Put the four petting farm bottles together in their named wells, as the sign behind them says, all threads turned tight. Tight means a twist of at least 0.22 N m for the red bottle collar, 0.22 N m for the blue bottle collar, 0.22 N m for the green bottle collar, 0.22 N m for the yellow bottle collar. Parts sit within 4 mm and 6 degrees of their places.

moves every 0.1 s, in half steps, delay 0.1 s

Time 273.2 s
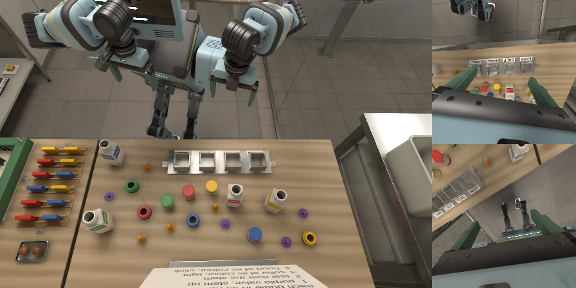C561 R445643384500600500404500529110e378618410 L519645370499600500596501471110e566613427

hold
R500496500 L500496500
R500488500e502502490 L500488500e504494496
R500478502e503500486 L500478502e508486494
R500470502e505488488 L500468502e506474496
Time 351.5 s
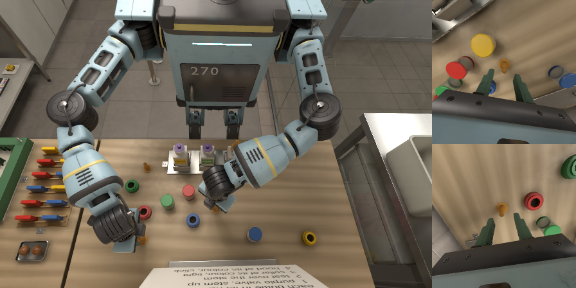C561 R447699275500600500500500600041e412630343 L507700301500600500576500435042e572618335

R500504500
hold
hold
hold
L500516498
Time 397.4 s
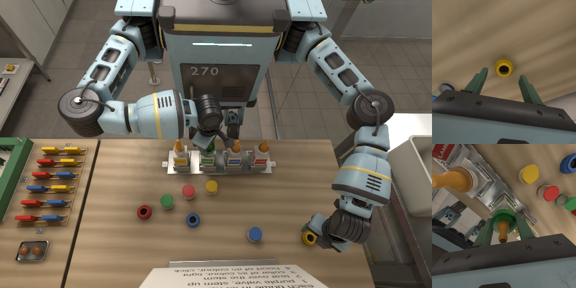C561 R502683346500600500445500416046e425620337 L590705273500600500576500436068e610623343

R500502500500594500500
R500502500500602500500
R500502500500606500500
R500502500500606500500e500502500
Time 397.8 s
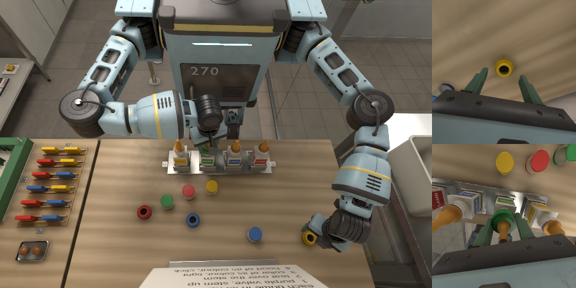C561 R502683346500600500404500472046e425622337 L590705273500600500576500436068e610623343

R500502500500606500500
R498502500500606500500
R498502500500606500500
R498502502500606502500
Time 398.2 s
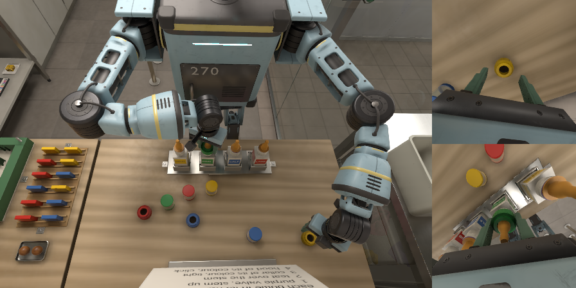C561 R502683346501600500413501550046e425623338 L590705273500600500576500436068e610623343

R500500502500606502500
R498502502500604502500
R498502502502604500500e502504500
R498502502502606500500
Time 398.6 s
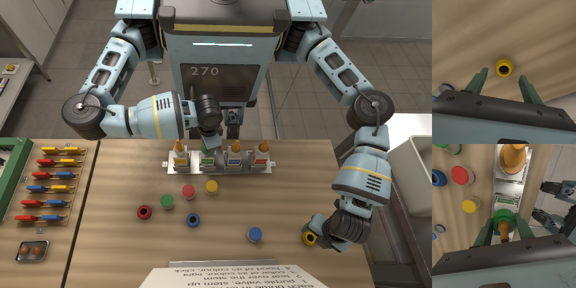C561 R502683346501600499475501597046e425626338 L590705273500600500576500436068e610623343

R498502502502606502500
R498502502502606502500
R498502502502608500500
R498502502502606500500
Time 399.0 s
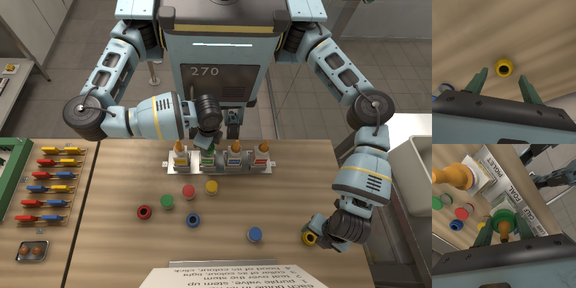C561 R502683346500600499553500585046e424627338 L590705273500600500576500436068e611623343

R500502502502606500500e502508502
R500502502502604500500
R500502502502604500500 L500500500
R500502502502606500500
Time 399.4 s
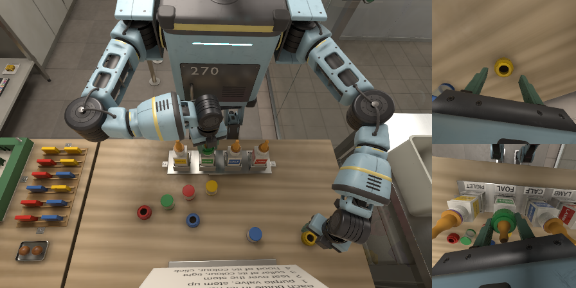C561 R502683346500600499598500522046e424629338 L590705273500600500576500436068e610623343

R500502502502608500500
R500502502500606498500e500510502
R500502502500602498500
R500502502500590498500
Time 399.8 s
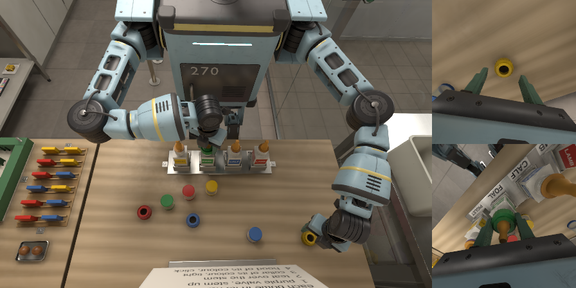C561 R502683346500600499583500445046e425632339 L590705273500600500576500435068e610623343

R500502500500570500500
R500502500500548500500
R502502500500530500500
R500502500500514498500
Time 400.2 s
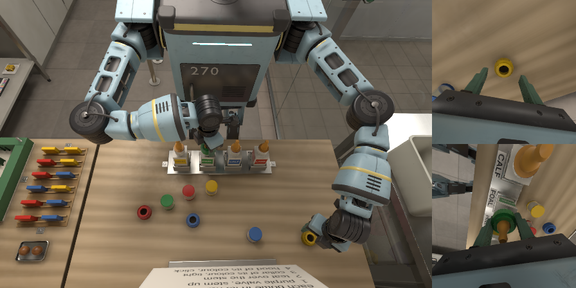C561 R502683346499600499549500413046e425634339 L590705273500600500576500436068e610623343

hold
hold
hold
R502502500500500500512
hold
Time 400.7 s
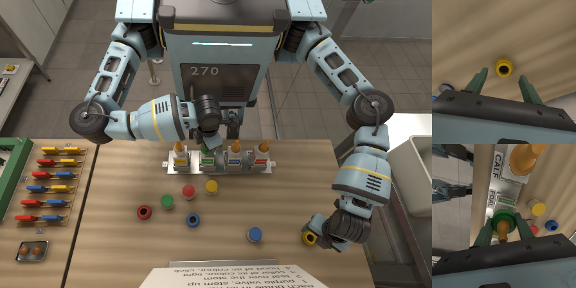C561 R502683346500600500546500411046e425635339 L590705273500600500576500436068e610623343

hold
hold
R500498500500486500500
R500498500500466500500
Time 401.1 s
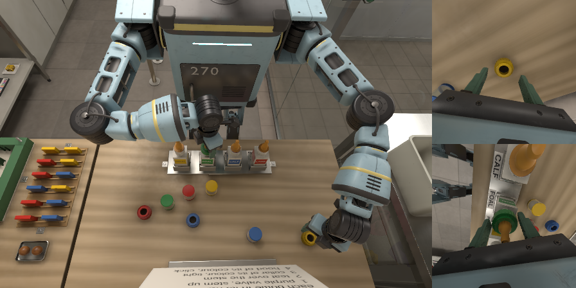C561 R502684346500600500545500411058e425635339 L590705273500600500576500436068e610623343

R500500500500440500500
R500502500502414500500
R500500500500400500500e498482496
R500500500500396500500
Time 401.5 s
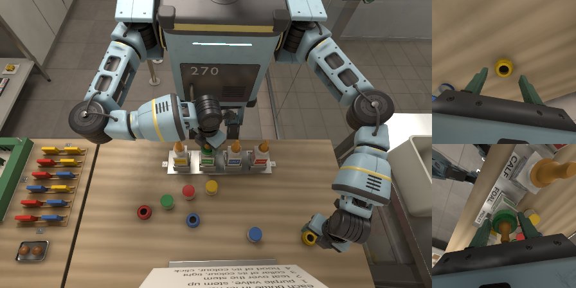C561 R502683346500600500579500439058e425634339 L590705273500600500576500436068e610623343

R500500500500394500500
R500500500500394500500
R500498500500394500500
R500500500500394500500
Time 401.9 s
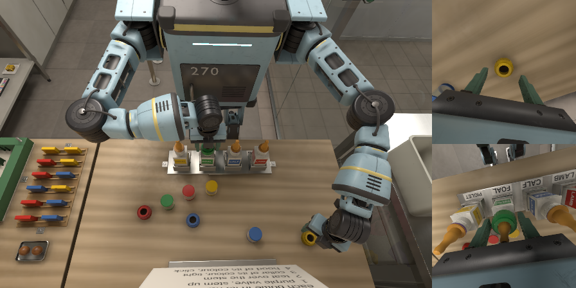C561 R502683346500600500599500514058e424630338 L590705273500600500576500436068e611623343

R500500500500396500500
R500500500500394502500
R500500500500394500500e502482498
R502500500500396500500
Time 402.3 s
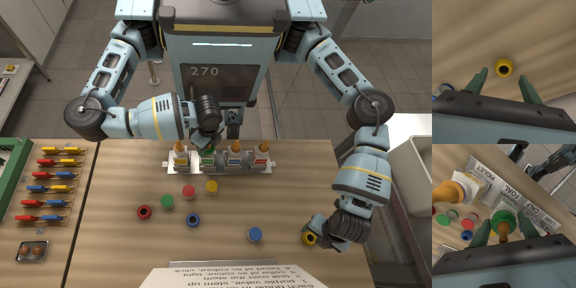C561 R502683346500600500558500581058e425628338 L590705273500600500576500436068e611623343

R500500500500396500500
R500500500500394500500
R500500500500396500500
R500500500500394502500
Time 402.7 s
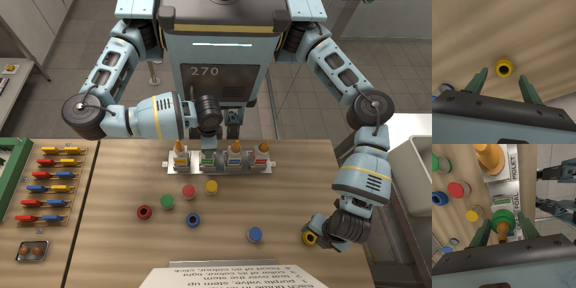C561 R502683346500600500483500599058e425625338 L590705273500600500576500436068e611623343

R500500500500394502500
R500500500500394500500
R500500500500394500500
R500500500500394500500
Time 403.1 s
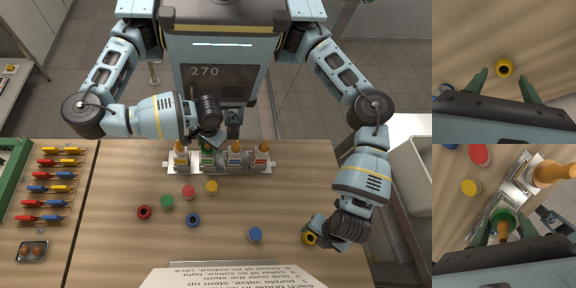C561 R502683346500600500417500556058e425624337 L590705273500600500576500436068e611623343

R500500500500394500500
R500500500500394502500e502486500
R500500500500394502500
R500500500500396500500
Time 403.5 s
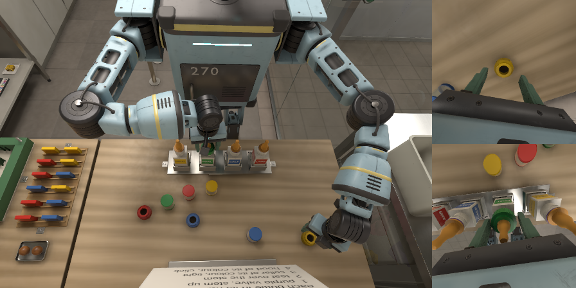C561 R502683346500600500402500479058e425622337 L590705273500600500576500436068e610623343

R500500500502404500500
R500498500500420500500
R500500500500442500500
R500502500500462502500
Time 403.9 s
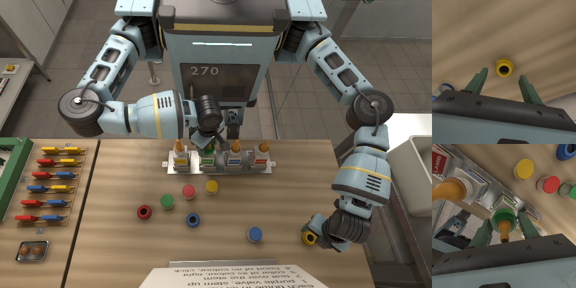C561 R502683346500600500440500420058e425621337 L590705273500600500576500435068e610623343

R500500500500480500500
R500500500500492500500
R500500500
hold
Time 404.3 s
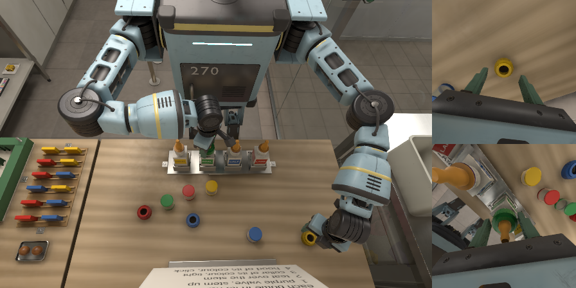C561 R502683346500600500456500410058e425620337 L590705273500600500576500436068e610623343

R500500500500500500481
hold
hold
hold
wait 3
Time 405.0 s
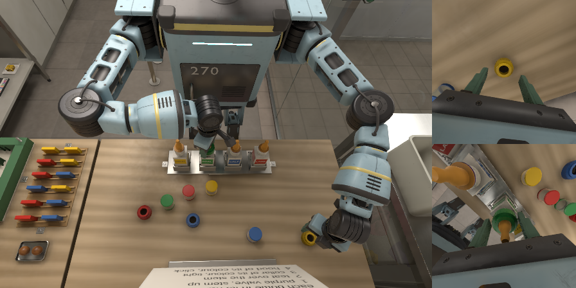C561 R502683346500600500456500410053e425620337 L590705273500600500576500436068e610623343

hold
R500500500500512500500
R500500500500534500492
R500500500500560500500
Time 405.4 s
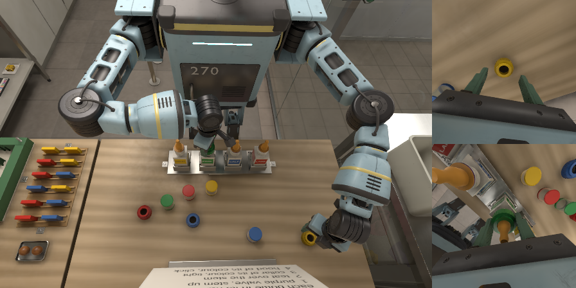C561 R502683346500600500453500412046e425621337 L590705273500600500576500436068e610623343

R500500500500582500500e500500500
R500500500500596500500
R500500500500602500500
R500500500500602500500
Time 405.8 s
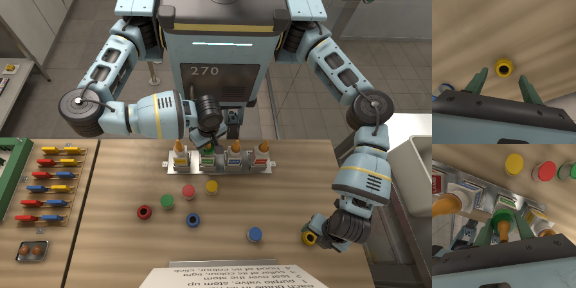C561 R502683346500600500412500452046e425621337 L590705273500600500576500436068e610623343

R500500500500602500500
R500500500500602500500
R498500500500602500500e500502500
R498500500500602500500
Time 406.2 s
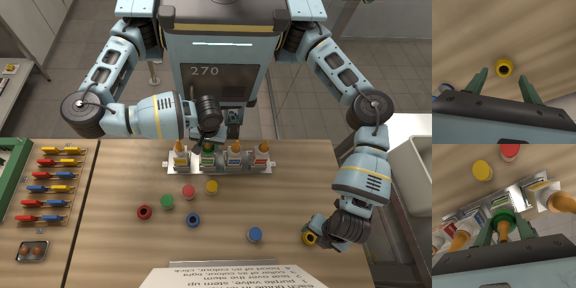C561 R502684346500600500404500527046e425624338 L590705273500600500576500436068e610623343

R498500500500602500500
R500500502500602500500
R500502500500602500500
R500502500500592500500
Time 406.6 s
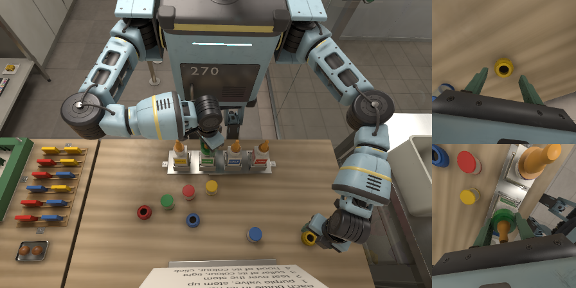C561 R502684346501600500450500587046e424625338 L590705273500600500576500436068e610623343

R498500502502578500500e502502500
R498500502502558500500
R500500502502538502500
R500500502500520502500
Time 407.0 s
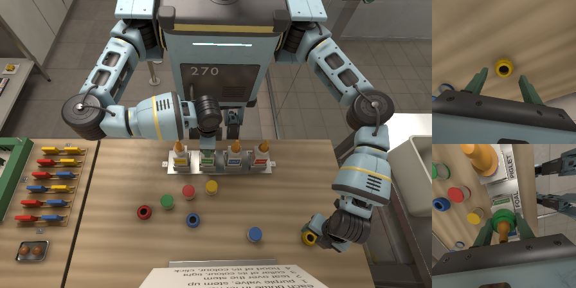C561 R502684346501600500506500600046e424626338 L590705273500600500576500436068e610623343

hold
hold
R500500500502500500500
hold
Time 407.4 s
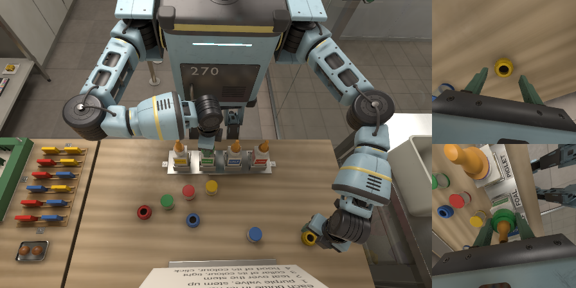C561 R502684346500600499515501599046e425626338 L590705273500600500576500436068e610623343

R500500502502510500500
R500500502500524500500
R500500502500530500500
R498500502502526500500
